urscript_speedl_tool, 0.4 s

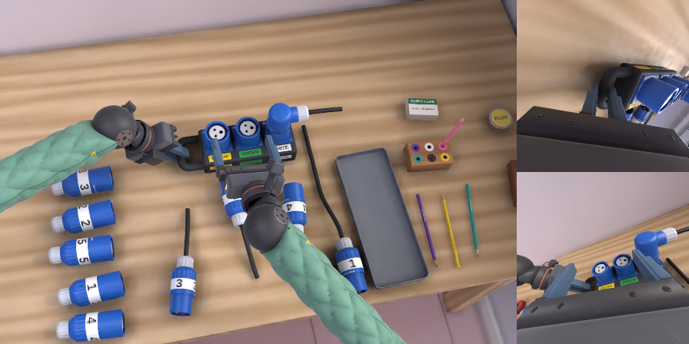R 30 1167 570, -22 25 94, 97 18 18, 102. L -109 1317 613, 57 82 11, 80 -58 15, 18. Camera 1346, 5 92 40, 100 -5 0

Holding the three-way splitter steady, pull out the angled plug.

speedl(in_tool([0.000, 0.002, 0.000, 0.00, 0.00, 0.00]), a=5) # right
rq_move(19) # right
speedl(in_tool([0.024, -0.079, -0.052, 0.04, 0.00, 0.00]), a=5) # left
rq_move(255) # left
